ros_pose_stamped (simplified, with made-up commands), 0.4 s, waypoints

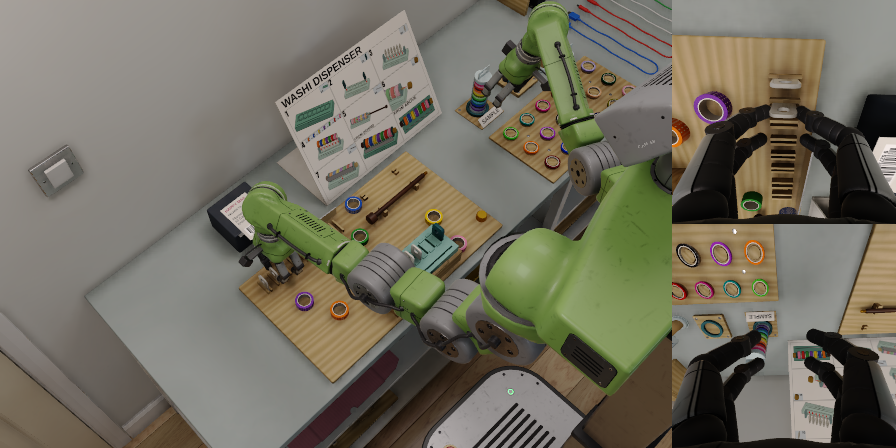R 541 -387 207, 28 0 -96, 0 100 0, 50, tips 18 -33 147, 18 33 147, -18 33 147, -18 -33 147. L 625 252 50, 0 0 -100, 100 2 0, 24, tips 18 19 147, 18 -21 148, -18 -28 146, -18 28 147. Base. Camera -86 640 1462, 42 -33 -84, -68 -74 -5
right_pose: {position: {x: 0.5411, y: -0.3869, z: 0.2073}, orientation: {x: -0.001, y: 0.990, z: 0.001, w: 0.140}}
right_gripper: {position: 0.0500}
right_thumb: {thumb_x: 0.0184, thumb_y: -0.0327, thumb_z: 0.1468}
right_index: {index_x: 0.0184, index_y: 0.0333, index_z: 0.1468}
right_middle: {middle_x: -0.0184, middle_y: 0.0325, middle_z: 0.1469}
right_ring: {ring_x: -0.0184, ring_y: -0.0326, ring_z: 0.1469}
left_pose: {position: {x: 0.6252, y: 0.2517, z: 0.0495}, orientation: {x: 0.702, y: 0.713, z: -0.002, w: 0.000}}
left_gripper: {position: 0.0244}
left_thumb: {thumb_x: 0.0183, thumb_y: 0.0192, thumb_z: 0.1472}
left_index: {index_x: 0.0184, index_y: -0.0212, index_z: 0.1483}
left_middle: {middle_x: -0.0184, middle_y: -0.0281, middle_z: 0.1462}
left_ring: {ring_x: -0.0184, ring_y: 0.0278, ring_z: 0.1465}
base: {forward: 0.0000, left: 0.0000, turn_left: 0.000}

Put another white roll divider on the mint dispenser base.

right_pose: {position: {x: 0.5407, y: -0.3871, z: 0.2075}, orientation: {x: -0.001, y: 0.990, z: 0.001, w: 0.140}}
right_gripper: {position: 0.0503}
right_thumb: {thumb_x: 0.0184, thumb_y: -0.0331, thumb_z: 0.1466}
right_index: {index_x: 0.0184, index_y: 0.0333, index_z: 0.1471}
right_middle: {middle_x: -0.0184, middle_y: 0.0333, middle_z: 0.1471}
right_ring: {ring_x: -0.0184, ring_y: -0.0333, ring_z: 0.1471}
left_pose: {position: {x: 0.5481, y: 0.1485, z: 0.1398}, orientation: {x: 0.702, y: 0.713, z: -0.002, w: 0.000}}
left_gripper: {position: 0.0098}
left_thumb: {thumb_x: 0.0183, thumb_y: 0.0065, thumb_z: 0.1427}
left_index: {index_x: 0.0184, index_y: -0.0022, index_z: 0.1414}
left_middle: {middle_x: -0.0184, middle_y: -0.0282, middle_z: 0.1462}
left_ring: {ring_x: -0.0184, ring_y: 0.0279, ring_z: 0.1463}
